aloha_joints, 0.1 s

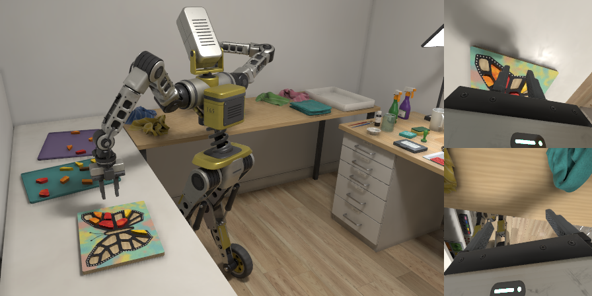R joints -8 110 27 121 -64 94 -142, 321 -338 257, 0 0 -100, 0 -100 0, 110. L joints 37 144 -111 106 139 -36 -95, -53 590 72, 0 0 -100, -36 -93 0, 35. Torso joints 394. Base. Camera -1119 1179 750, 62 -68 -39, -74 -67 1
[0.638, 2.505, -1.945, 1.850, 2.427, -0.620, -1.651, 0.32, -0.141, 1.921, 0.465, 2.106, -1.114, 1.648, -2.480, 1.00, 0.394, 0.000, 0.000, 0.000]

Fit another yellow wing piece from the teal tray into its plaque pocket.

[0.556, 2.458, -1.776, 1.922, 2.354, -0.611, -1.702, 0.32, -0.141, 1.923, 0.467, 2.103, -1.110, 1.650, -2.482, 1.00, 0.393, 0.000, 0.000, 0.000]
